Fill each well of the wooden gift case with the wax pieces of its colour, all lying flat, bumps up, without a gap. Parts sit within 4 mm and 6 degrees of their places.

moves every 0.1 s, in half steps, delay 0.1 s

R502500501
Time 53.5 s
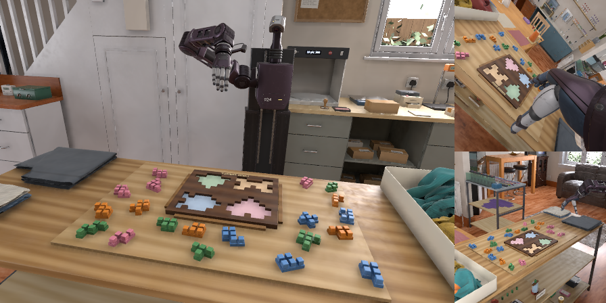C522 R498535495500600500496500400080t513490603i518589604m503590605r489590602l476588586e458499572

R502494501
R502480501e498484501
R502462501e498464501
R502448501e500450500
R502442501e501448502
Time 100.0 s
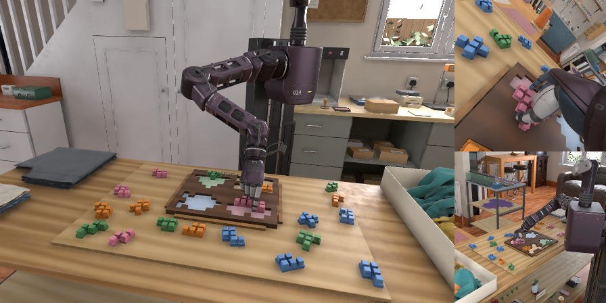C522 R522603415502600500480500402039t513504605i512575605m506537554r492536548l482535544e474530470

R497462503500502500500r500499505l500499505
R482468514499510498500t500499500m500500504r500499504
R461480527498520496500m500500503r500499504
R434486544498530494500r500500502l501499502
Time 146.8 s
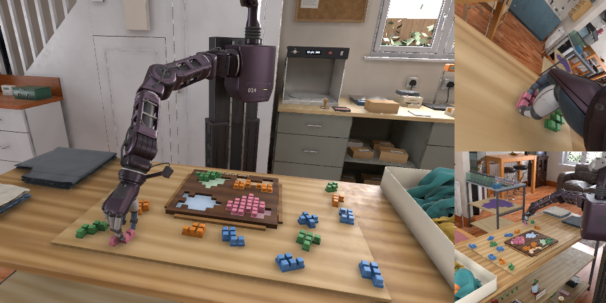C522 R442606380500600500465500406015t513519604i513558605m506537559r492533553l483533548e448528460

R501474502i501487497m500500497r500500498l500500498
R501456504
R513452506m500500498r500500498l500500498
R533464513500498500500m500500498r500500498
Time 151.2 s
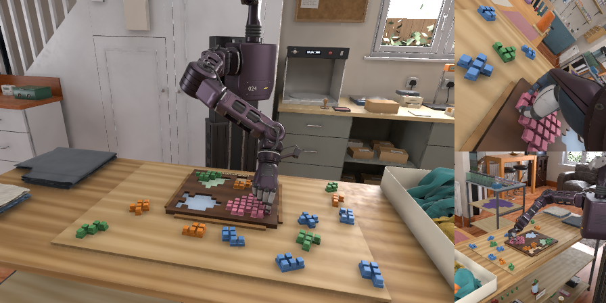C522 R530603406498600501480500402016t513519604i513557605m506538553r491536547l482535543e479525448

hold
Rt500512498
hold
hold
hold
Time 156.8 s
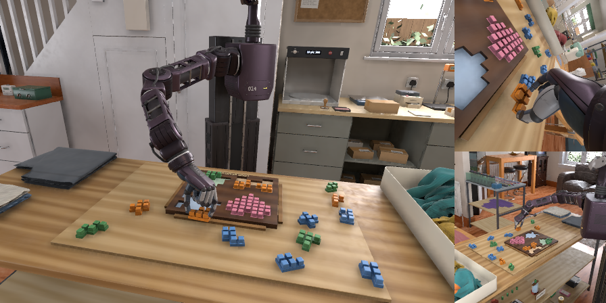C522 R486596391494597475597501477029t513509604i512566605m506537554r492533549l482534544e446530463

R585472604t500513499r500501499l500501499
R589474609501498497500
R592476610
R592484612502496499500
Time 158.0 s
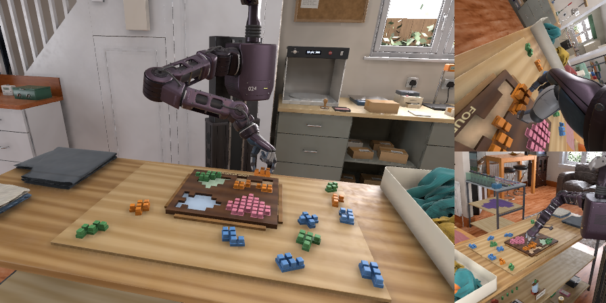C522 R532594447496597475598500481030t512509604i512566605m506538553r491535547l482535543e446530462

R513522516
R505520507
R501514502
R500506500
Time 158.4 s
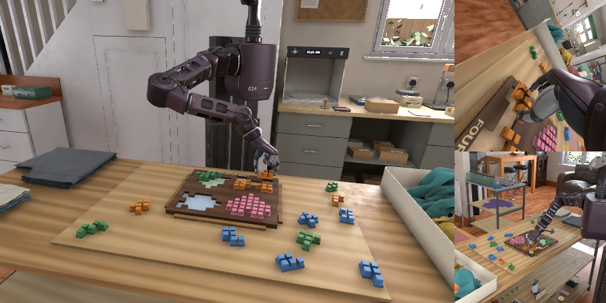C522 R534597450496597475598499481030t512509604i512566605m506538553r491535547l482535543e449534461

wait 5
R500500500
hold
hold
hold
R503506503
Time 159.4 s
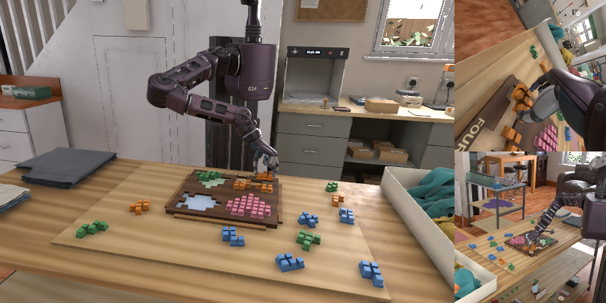C522 R534598449496597475598499481030t512509604i512566605m506538553r491535547l482535543e449535462

R503514503501500497500
R503516503
R501514502
R501512502
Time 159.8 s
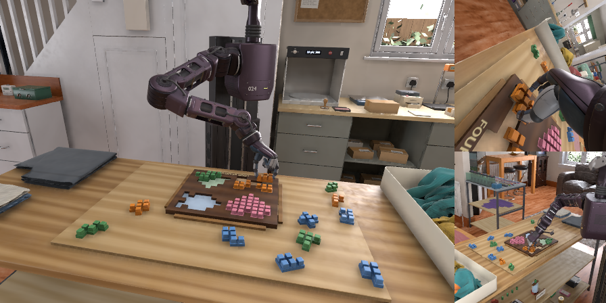C522 R534601450497597475598498481030t512509604i512566605m506538553r491535547l482535543e449536462

R503512501
R503512501
R503512501
R501510502
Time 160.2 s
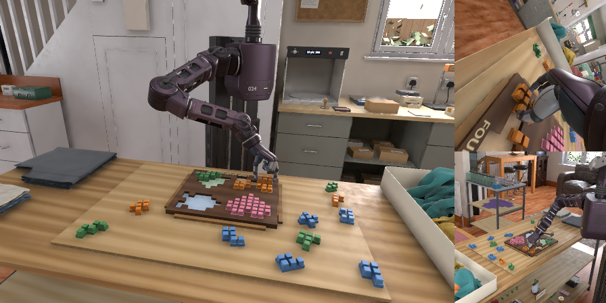C522 R534603450497597475598498481030t512509604i512566605m506538553r491535547l482535543e450537462

R501506504
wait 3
R503500501t501507500i501493500
R503498501t501500500i501500500
Rt500498500i500502500
R501498502t500496500i500504500
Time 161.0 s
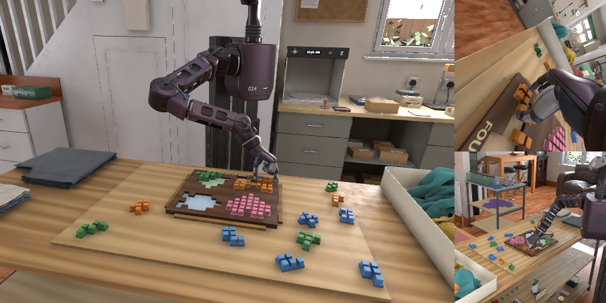C522 R534604450497597475598498481031t512508604i512566606m506538553r491535547l482535543e450538462

R501490502t500490500i500512500m500499502r500500501l500500501
R501482502t501485500i500516500m500500505r500499505l501498502
R503468501t501490500m500500505r500499504l500498504
R498462501500502500500m500500505l500499503
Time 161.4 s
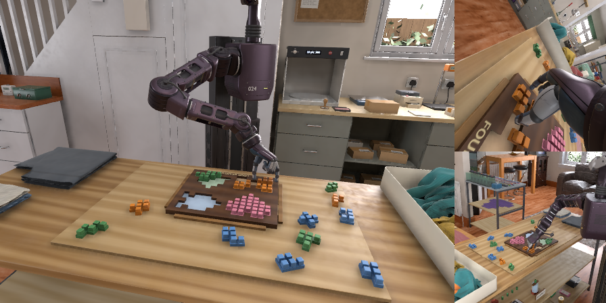C522 R534602450497597475598498481046t512499605i512578606m506537555r491535548l482534544e450537462

R482468492500508500500t500501500m500500504r500500502l500500502
R459482484502516499500m500499504l500501503
R434488470504526499500i500499500r500500502
R412486464507534497500l500500501
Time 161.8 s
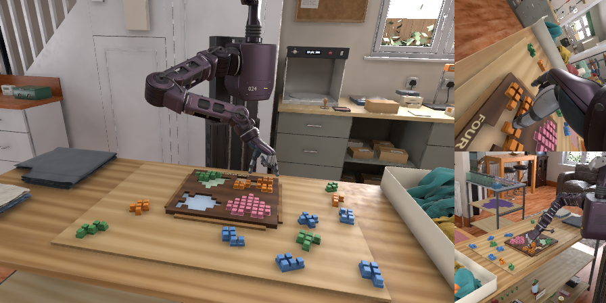C522 R531597448496597476597498476053t512495605i512584605m506537561r491534552l482533547e446534464

R396486456508540499500r500500502l501500501
R386486453508542499500
R383486450507544497500r500500502
R383488450507544495500l500499501
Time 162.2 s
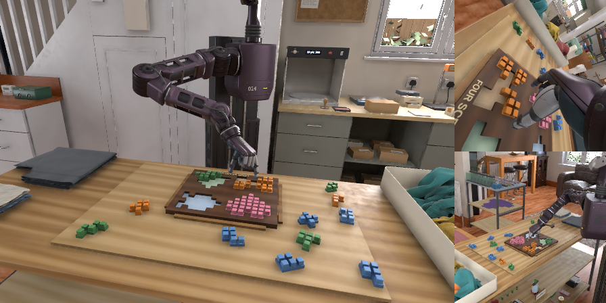C522 R512594440492598482588499453052t512495605i512583605m506536562r491534554l482534549e434527473

R383490450507544495500
R383494450507544495500
R383498450507544495500
R383502450506544493500
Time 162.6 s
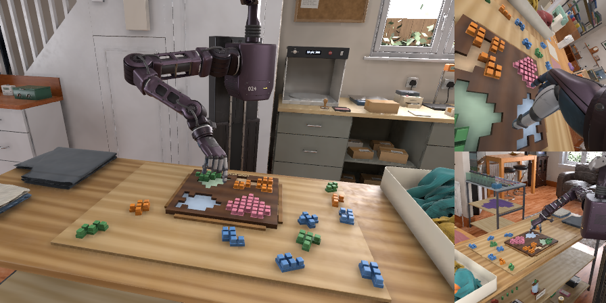C522 R489593431492599490571499430052t512495605i512583605m506536562r491534555l482533550e425521484

R383506450506544493500
R383510450506544493500
R383514450504544494500
R385518451504544494500
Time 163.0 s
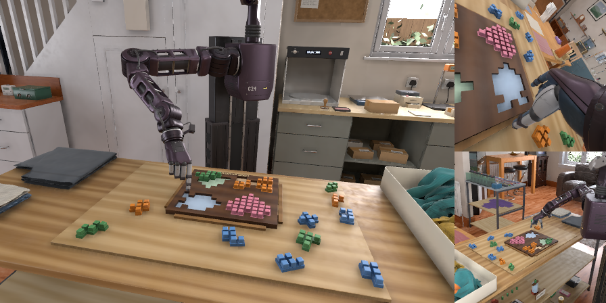C522 R466594421495600496547499412052t512495605i512583605m506536562r491534555l482533550e421517489

R399520459502538495500
R417520465502532495500
R438518473500524496500
R456514481499516498500
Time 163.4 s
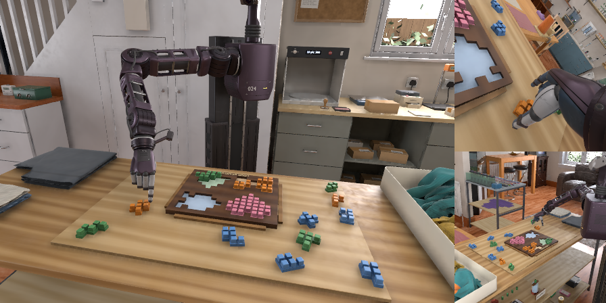C522 R446597413499600500523500403052t512495605i512583605m506536562r491534555l482533550e422518489

R477510492500508500500
R493508499
hold
hold
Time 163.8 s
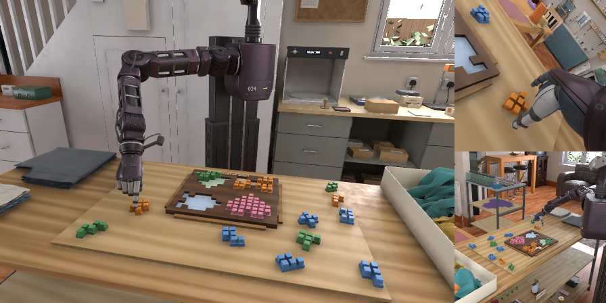C522 R440600410500600500516500401052t512495605i512583605m506536562r491534555l482533550e422519487

hold
hold
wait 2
R505500502
hold
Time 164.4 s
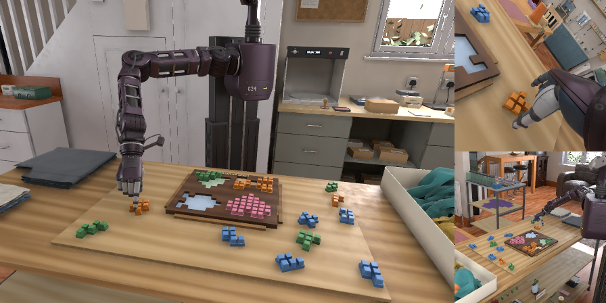C522 R440600410500600500516500401052t512495605i512583605m506536562r491534555l482533550e423519487

hold
R503498501
hold
R503500501t500506500i500494500
R502508499498498501500t500512500i500488500
R503518497i500489500
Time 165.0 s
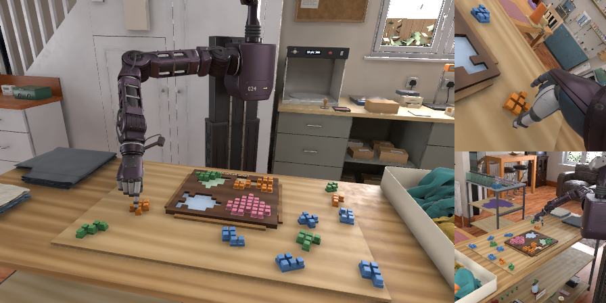C522 R440600410500600500516500401047t512498605i512580606m506536562r491534555l482533550e423519487

R503522497500496500500t500510500i500490500
R504520499t500502500i501500500
R503516501t501504500i501495500m500500499r500500499l501500499
R503510503t500502500i500496500m499500500r501500500l501500500
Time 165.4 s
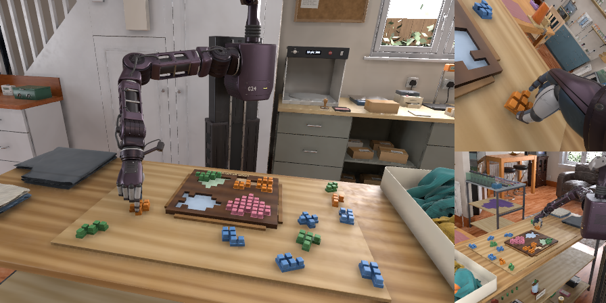C522 R440604410500600500518500402032t512508605i513570606m506536562r491534555l482533550e424521485

hold
Rt500501500i500499500
Rt500506499i500494499m500500499r500500499l500500499
Rt501510499i501490499m501500497r499500497l500500498
Rt501511499i501488499
R503496501t500513498i501487498m500500497l501500498
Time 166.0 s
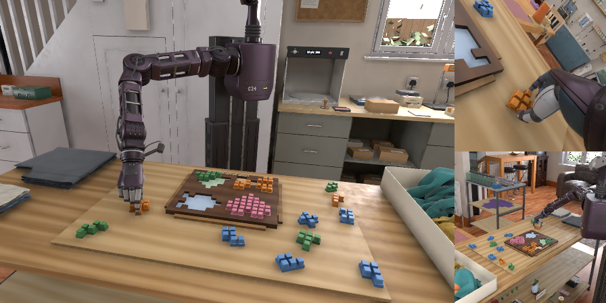C522 R440605410500600500518500402029t513510604i513567605m505536560r492534554l482533549e424522485

R503488501i501487498m500500497r500500498l501500498
R503474501r500500498
R503458503t501513499m500500497r500500498l500500498
R515456509500496500500
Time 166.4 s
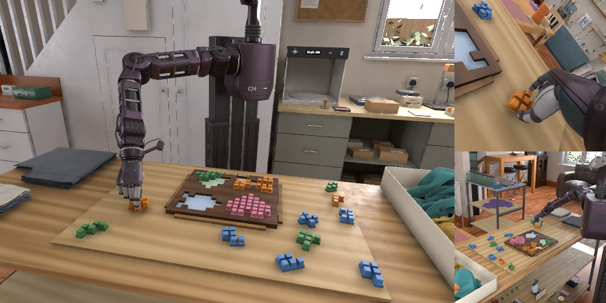C522 R440602410500600500518500402029t512510604i513567605m505536557r492534551l483533547e424521486

R531466518500488500500m500500497r500500498l500500498
R555478530500476500500
R575480541500468500500
R594478552500460500500m500501499r500501498l500501499
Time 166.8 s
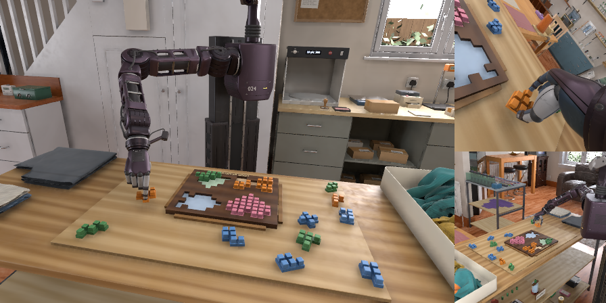C522 R446596413500600500528500404029t512510604i513566605m505536554r492533549l482533545e422518489

R606474559500454500500
R612476563500450500500
R612480563502450499500
R612484563502450499500
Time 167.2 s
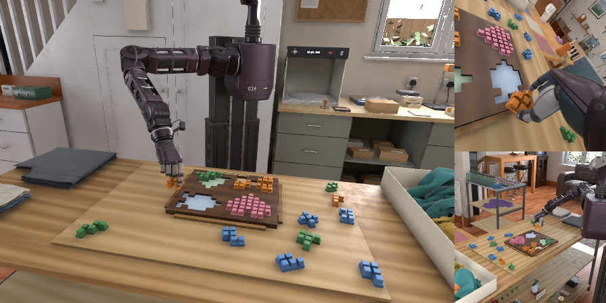C522 R466592424499600499555500417029t512510604i513566605m505537553r492534548l482534544e420515491

R612488563502450499500
R612492563500450500500
R613498562500450500500
R613506562502450499500
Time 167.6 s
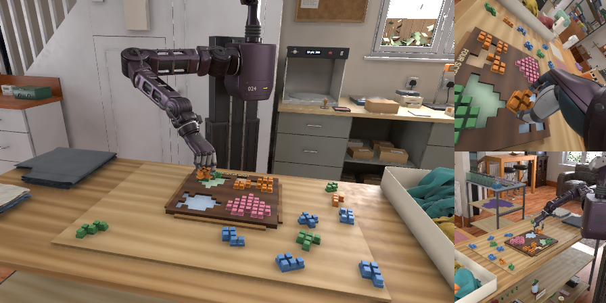C522 R487590436499600499580500439029t512510604i513566605m505537553r492534548l482534544e422517489

R611512561502452499500
R603518558502454499500
R589518550499460498500e537530453
R570518539499470498500e534524461
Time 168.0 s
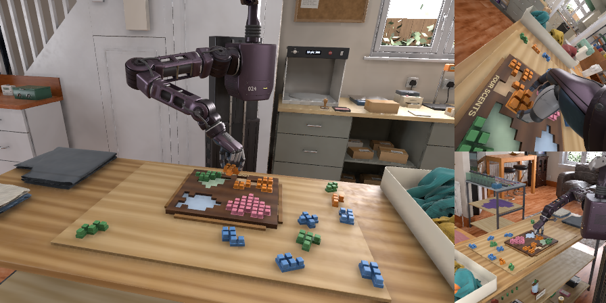C522 R507592448500600500595500467029t512510604i513566605m505537553r492534548l482534544e427524480

R550516527500478500500
R532518520502486499500
R515520511
R506520504500498500500
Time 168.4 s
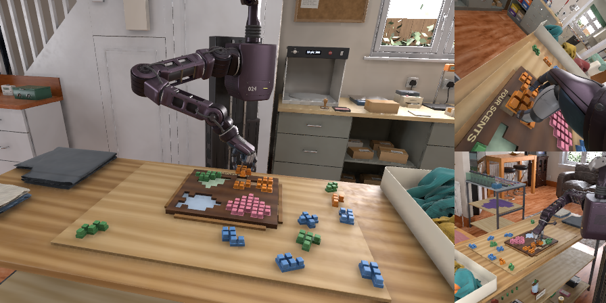C522 R516596453500600500598500481029t512510604i513566605m505537553r492534548l482534544e433529474

R500514500
hold
hold
hold
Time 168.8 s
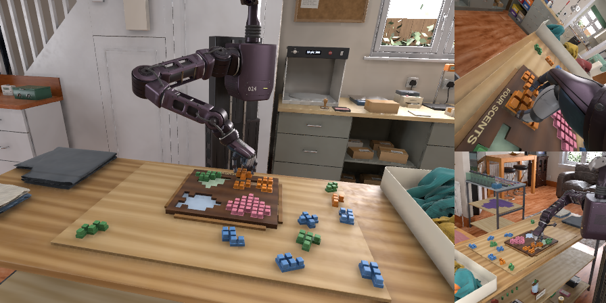C522 R516598453500600500598500481029t512510604i513566605m505537553r492534548l482534544e434530473

hold
hold
R501500502
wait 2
R503506501502500499500
R503514501
R503518501502500499500
R502514499
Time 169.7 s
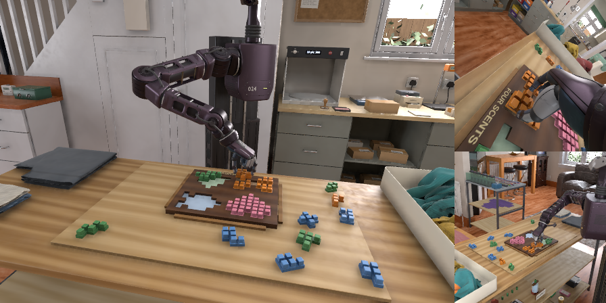C522 R516599453500600501598500481029t512510604i513566605m505537553r492534548l482534544e434531473

R503512501
R501510502
R501512502
R500512500
